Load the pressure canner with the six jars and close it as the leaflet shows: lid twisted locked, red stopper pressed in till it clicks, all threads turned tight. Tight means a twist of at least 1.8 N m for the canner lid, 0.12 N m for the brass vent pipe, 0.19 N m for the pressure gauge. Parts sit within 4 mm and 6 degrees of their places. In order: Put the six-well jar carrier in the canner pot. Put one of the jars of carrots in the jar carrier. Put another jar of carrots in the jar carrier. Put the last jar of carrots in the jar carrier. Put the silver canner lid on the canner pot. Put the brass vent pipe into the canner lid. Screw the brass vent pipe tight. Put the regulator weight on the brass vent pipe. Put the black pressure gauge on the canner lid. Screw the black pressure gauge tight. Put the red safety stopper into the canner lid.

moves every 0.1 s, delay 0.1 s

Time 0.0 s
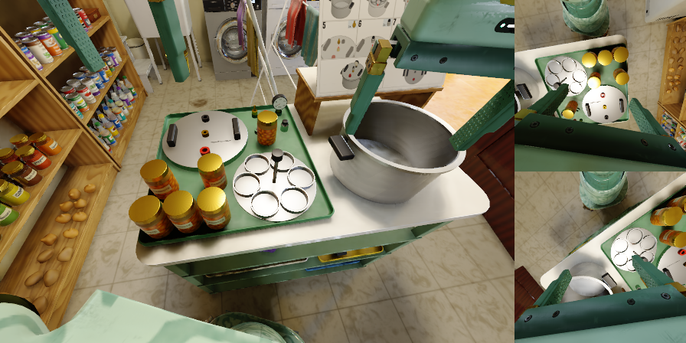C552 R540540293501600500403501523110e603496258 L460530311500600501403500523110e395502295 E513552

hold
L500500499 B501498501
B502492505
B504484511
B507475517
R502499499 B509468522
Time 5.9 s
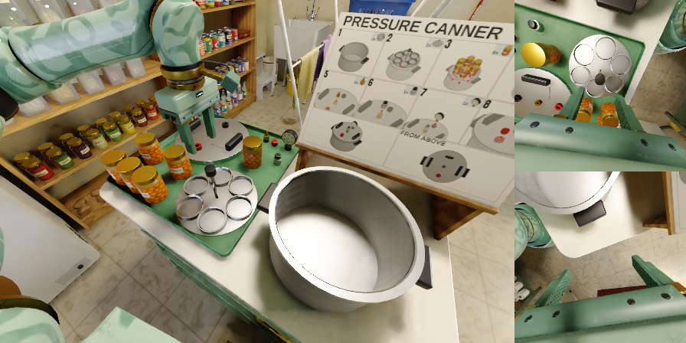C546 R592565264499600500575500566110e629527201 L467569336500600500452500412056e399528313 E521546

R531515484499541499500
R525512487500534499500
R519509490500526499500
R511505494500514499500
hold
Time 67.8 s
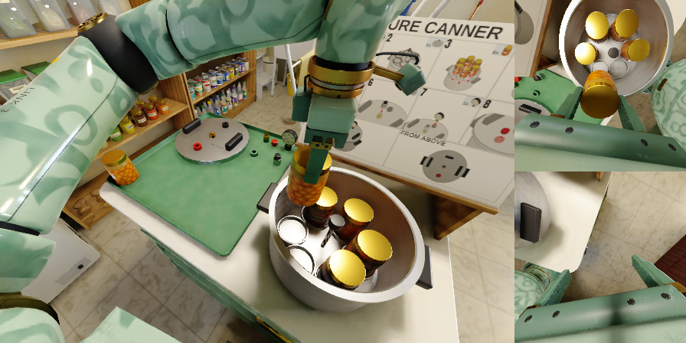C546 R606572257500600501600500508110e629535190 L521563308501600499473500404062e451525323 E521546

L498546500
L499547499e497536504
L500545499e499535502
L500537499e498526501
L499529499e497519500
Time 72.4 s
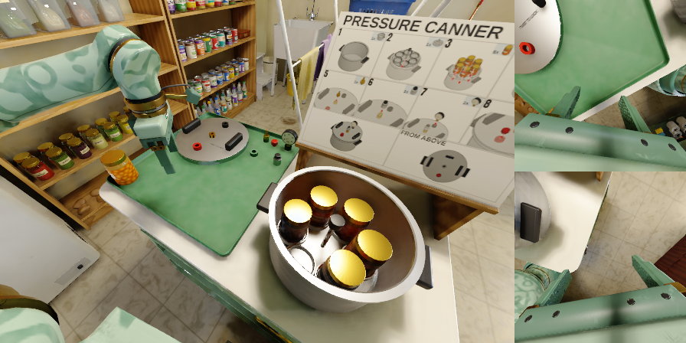C546 R606572257500600501600500508110e629535189 L441582338501600500525499403070e379538297 E521546

L450506518500492501500
L450506518501492501500
L449506519501492501500
L449506518500492501500
L450506518500492501500
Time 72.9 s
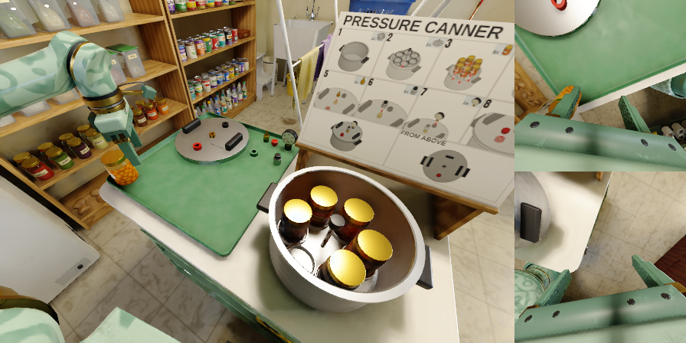C546 R606572257500600501600500508110e629535189 L414585348501600500539499408070e372540288 E521546

L452506518501492501500
L458505516501494500500
L467504512501495500500
L480502507
L492500503500499501500
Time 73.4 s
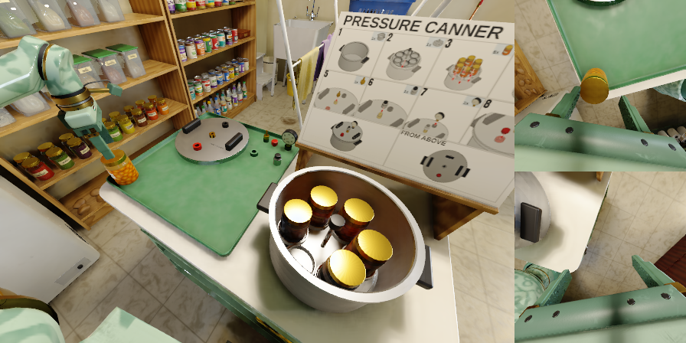C546 R606572257500600501600500508110e629535189 L392588355501600500550499413070e371540286 E521546

hold
hold
L500501500500500500512
L500508500
L500515501
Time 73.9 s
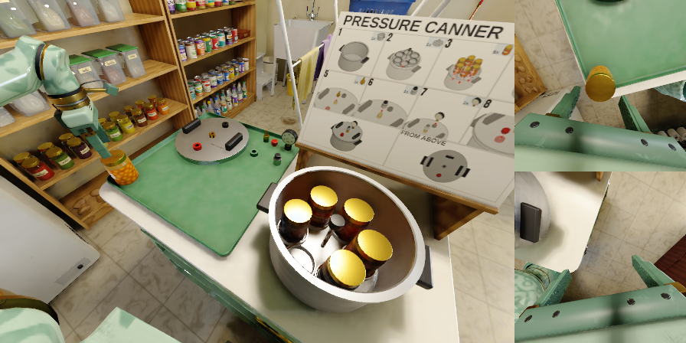C546 R606572257500600501600500508110e629535189 L391589356500600500550500413082e371540286 E521546

L501518500501500501500
L501519500
L500517500
L500515500
L501508500
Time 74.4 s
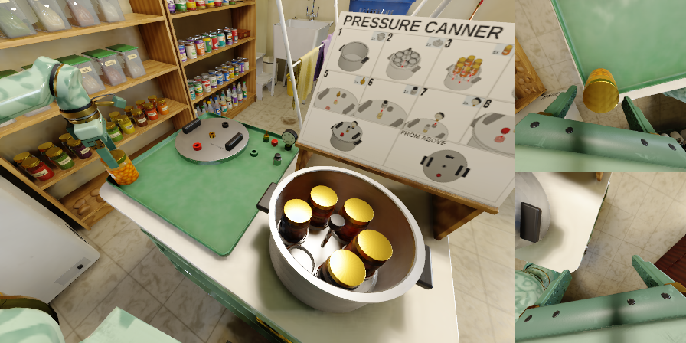C546 R606572257500600501600500508110e629535189 L391598356500600500550500413082e371542286 E521546

hold
hold
hold
L499500499500499500460
L499500499500499500460
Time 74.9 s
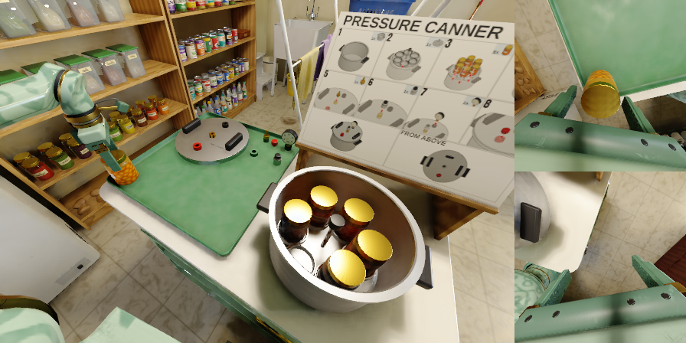C546 R606572257500600501600500508110e629535189 L392600356500600500550500414062e371542286 E521546

L500499500500500500460
L500499500500500500490
L500497500500500500490
L500486499500500500490
L500472500
L500460499
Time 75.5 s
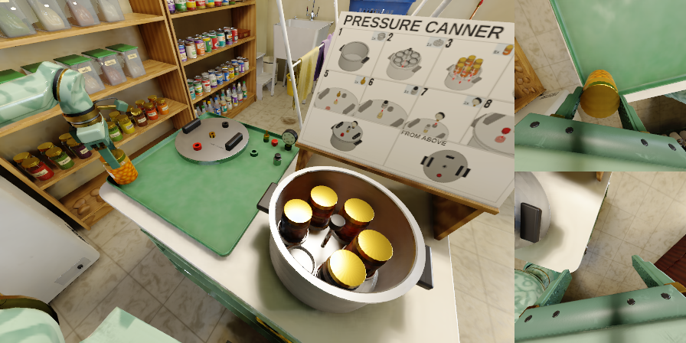C546 R606572257500600500600500508110e629535189 L392596356499600500550500414062e371541286 E521546

L501451499
L504446498
L508447496
L520454490
L534465483500501499500
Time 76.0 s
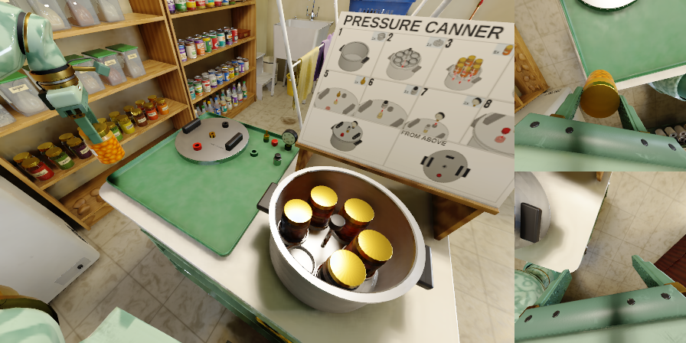C546 R606572257500600500600500508110e629535189 L394571355499600500551501414062e373537288 E521546

L544479478
L548490475
L549495474e502496506
L549496474499500500500e505495508
L549496473
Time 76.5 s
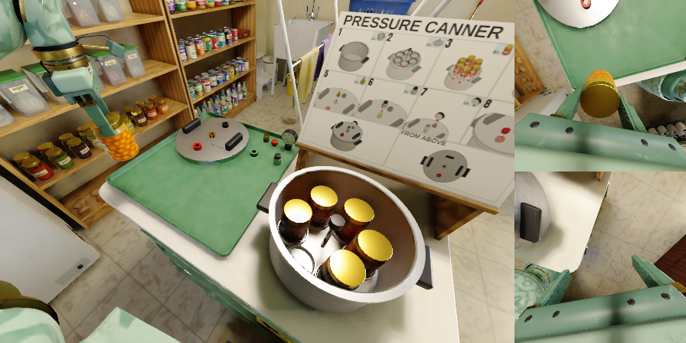C546 R606572257500600500600500508110e629535189 L417564343500600501550501413062e375535291 E521546

L550496473
L549496474500500500500
L549496474
L549497474
L549496474
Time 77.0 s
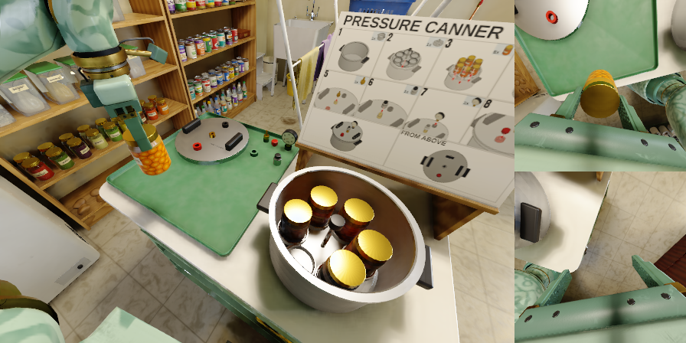C546 R606572257500600500600500508110e629535189 L443562329500600501550501413062e384534302 E521546

L549496474
L550496474
L549497473
L550497473e549496527
L550496474e552495524
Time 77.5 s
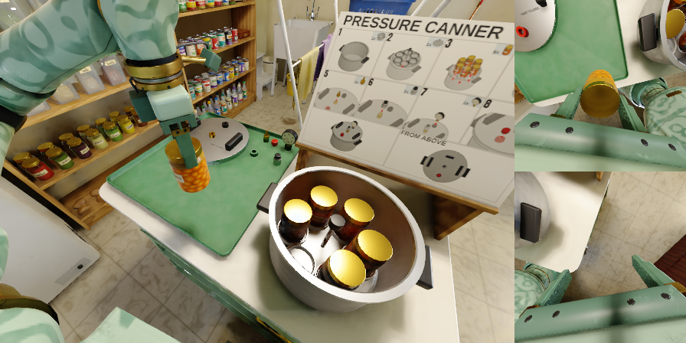C546 R606572257500600500600500508110e629535189 L470561315500600500550500413062e405533317 E521546

L549496474e554496520
L549496474500500500500
L549496474
L549496474e557491506
L550496474
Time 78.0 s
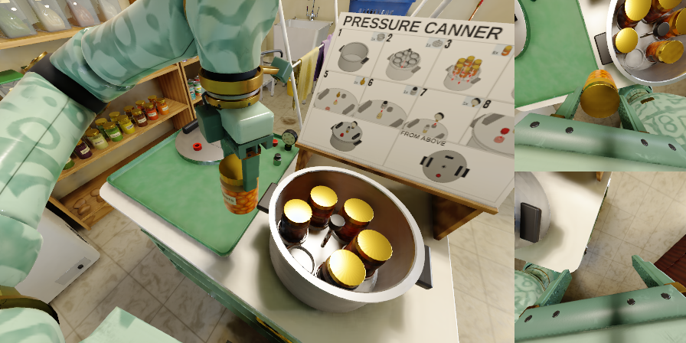C546 R606572257500600500600500508110e629535190 L496560302499600500550501413062e435530325 E521546

L548496475
L546496475
L537497480
L528498485500501499500
L515498491
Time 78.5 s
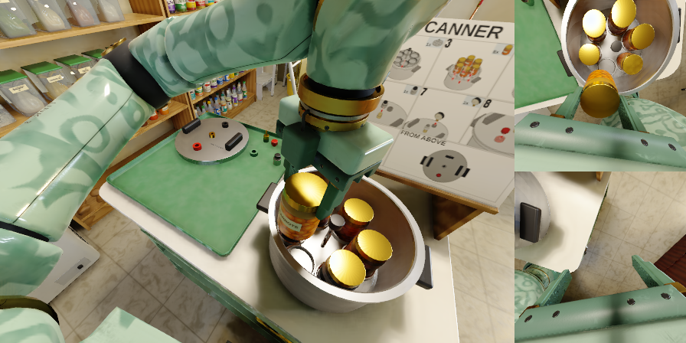C546 R606572257500600500600500508110e629535190 L518559290499600500550501413062e459527322 E521546

hold
hold
L500499500
L500501499
L500513498
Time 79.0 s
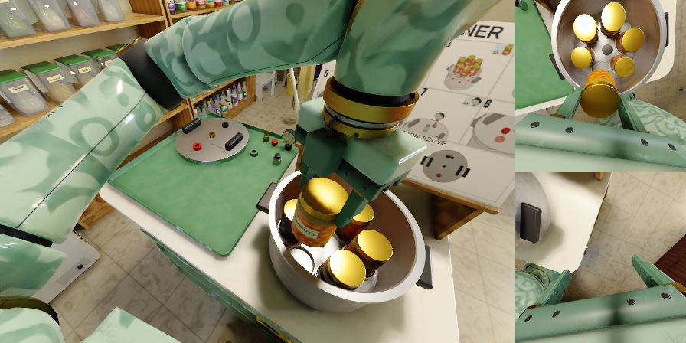C546 R606572257500600500600500508110e629535189 L521559289500600500549500413062e460528321 E521546

L500527497501500499500
L500538497e500532503
L500545498
L500547499
L499546500
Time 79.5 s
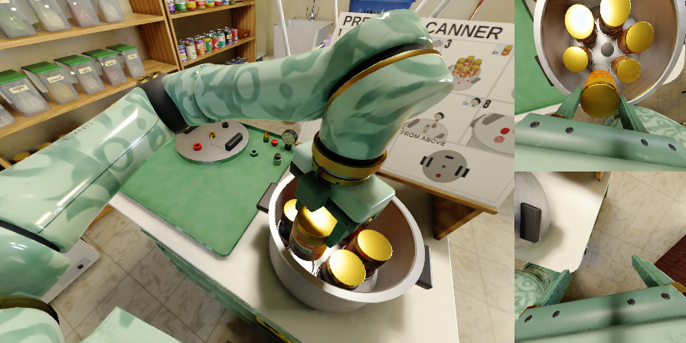C546 R606572257500600501600500508110e629535189 L521578288501600501549500413062e460544323 E521546

L499537499
L499528499
L499520499
L499515500
L500513500
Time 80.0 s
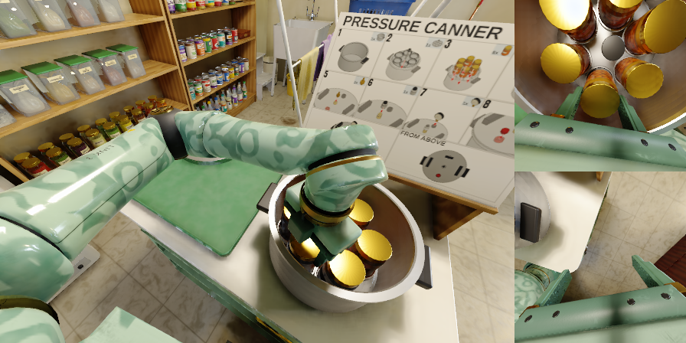C546 R606572257500600501600500508110e629535189 L521595288501600501549500413062e458553322 E521546

L500512499
L500506499
L499501499
hold
hold
L500499500
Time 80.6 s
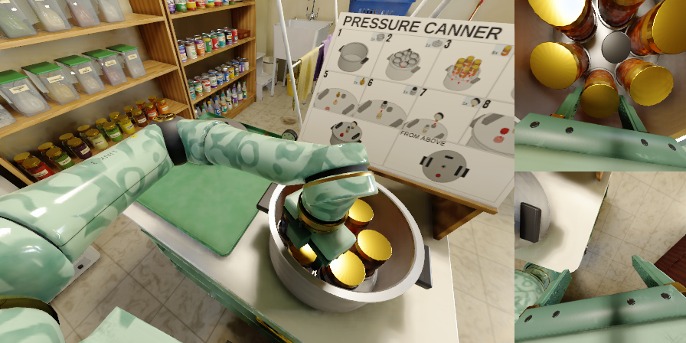C546 R606572257500600500600500508110e629535189 L521599288501600501549500413062e457555322 E521546

hold
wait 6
L500500500500500500510
L500500500500500500508
hold
hold
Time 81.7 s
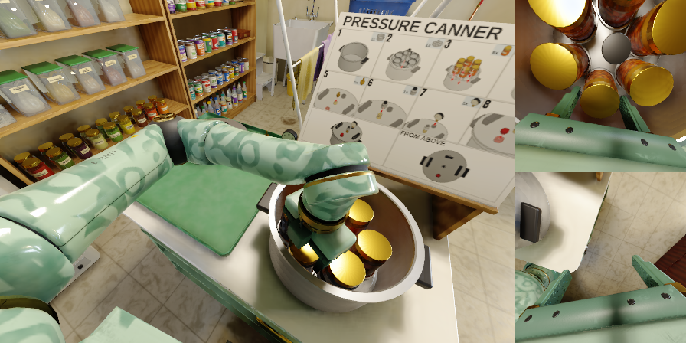C546 R606572257500600501600500508110e629535189 L521599288501600501549500413070e458555322 E521546

L499497499
L499489499
L499479499
L500469500
L500462500
L500461500
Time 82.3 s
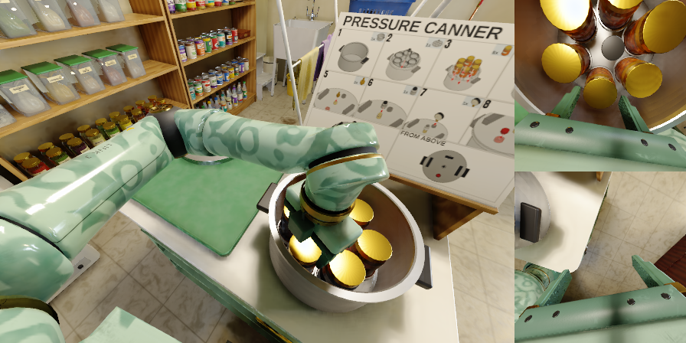C546 R606572257500600500600500508110e629535189 L521588288501600501549500413070e459547323 E521546

L500464499
L500471499
L500480499
L500490500
L500497500
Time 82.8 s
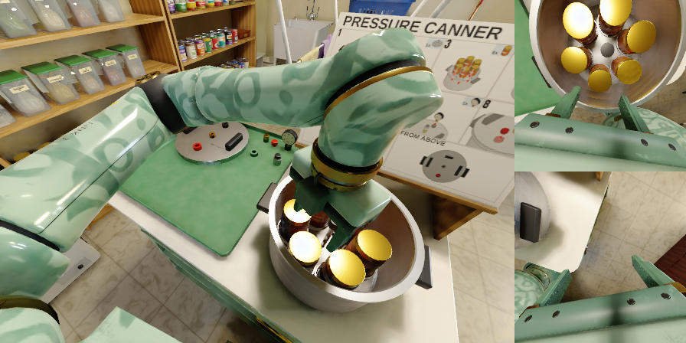C546 R606572257500600501600500508110e629535190 L521573288501600501549500413070e460537323 E521546

hold
hold
B500501500
B501506500
B503516500
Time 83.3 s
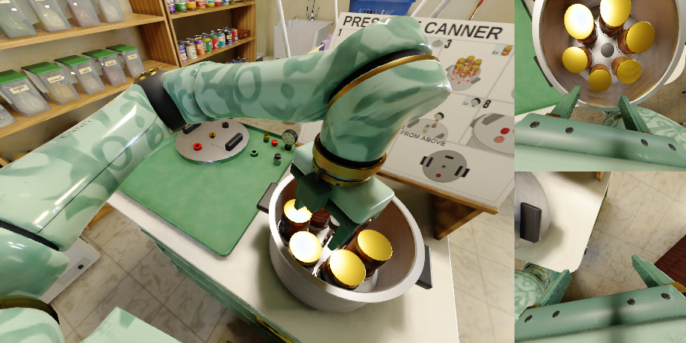C546 R606572257499600501600500508110e628535190 L521573288501600501549500413070e459537323 E520546

B505527500
B507537500
B509545499
B511553499
B511559500
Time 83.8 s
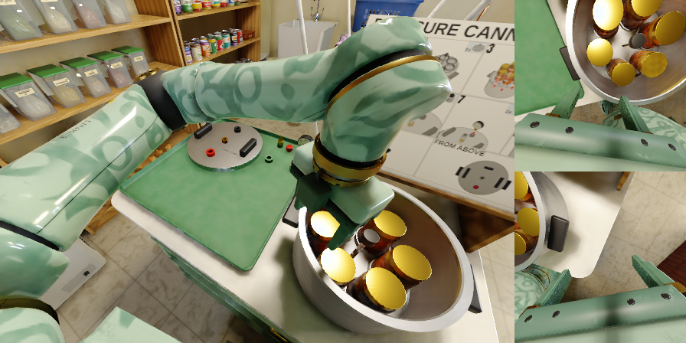C546 R606572257499600501600500508110e629535190 L521573288501600501549500413070e460537323 E520546

B512564500
B513566499
B513567499
B512566499
B512562500
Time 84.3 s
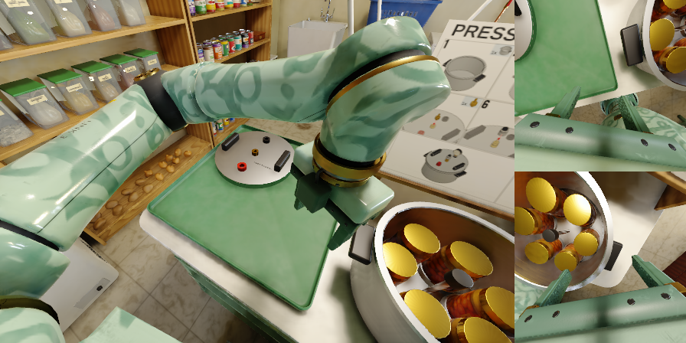C546 R606572257500600500600500508110e629535189 L521573288501600501549500413070e460537322 E520546

B511557500
B509551499
B508542499
R500499498500500500500 B506532500
R501500499 B504522500
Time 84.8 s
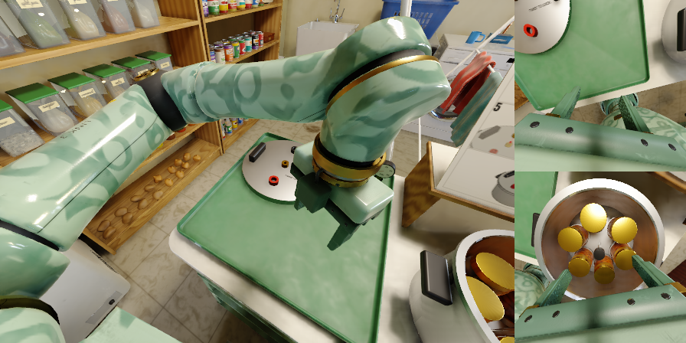C546 R606572257500600500600500508110e630535189 L522573288501600501549500413070e461537322 E521546

B502511500
hold
hold
R501500499
hold
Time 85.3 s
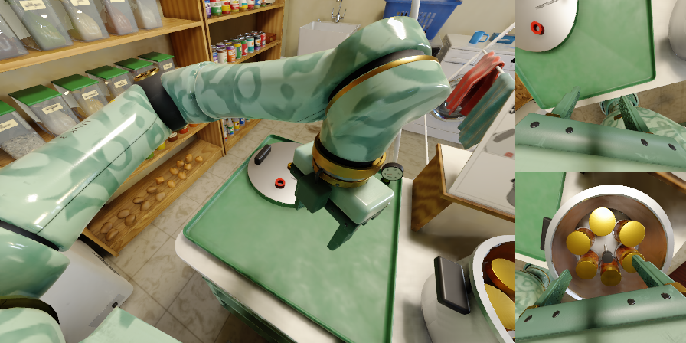C546 R606572257500600500600500508110e629535190 L521573288501600501549500413070e460537323 E520546

hold
hold
R490501510500502500460 L498502510500498500484
R479502522500504500460 L495506522500496500500
R470503532500506500465 L492509532500495500500
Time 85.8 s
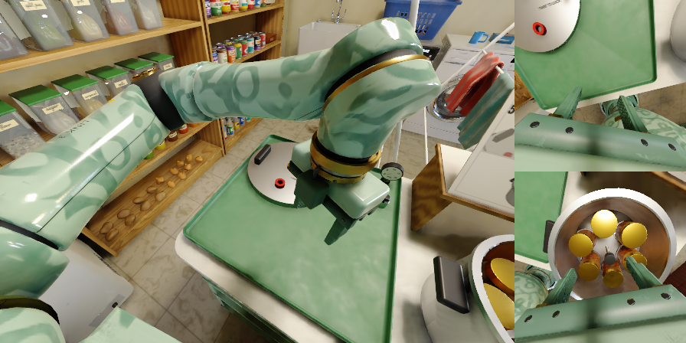C546 R602573262500600500600500505070e630533196 L521574292501600501552500414054e457537324 E520546

R466503537500508500500 L491510537500493500500
R464503539500508500500 L491510540500493500500
R463504540501508501500 L490511541500492500500
R463504540501508501500 L490511542500492500500
R464504539501508500500 L491511541500493500500
